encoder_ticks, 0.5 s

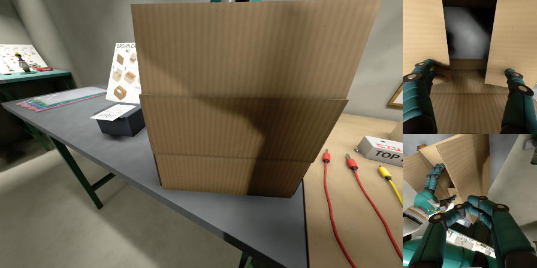R joints 90 57 -41 137 86 -92 -76, 357 -55 324, 41 33 -85, -91 16 -38, 0, tips 0 -4 143, 12 4 146, -12 4 146. L joints 99 25 -68 66 89 -96 -28, 526 -8 193, 0 2 -100, -2 100 2, 126, tips 0 75 145, 12 -73 147, -12 -74 146. Torso joints 477. Base. Head 7 32. Camera 197 10 252, 84 10 -53, 11 -99 0
3074,2692,1584,3603,3031,998,1188,0,0,-4,143,12,4,146,-12,4,146,3176,2332,1271,2801,3057,956,1732,126,0,75,145,12,-73,147,-12,-74,146,477,0,0,2048,2123,2411

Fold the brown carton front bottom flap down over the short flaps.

2995,2708,1558,3587,2963,1049,1098,0,0,-5,144,12,3,146,-12,4,145,3174,2333,1270,2802,3057,958,1731,117,0,71,147,12,-73,147,-12,-71,147,477,0,0,2048,2123,2411
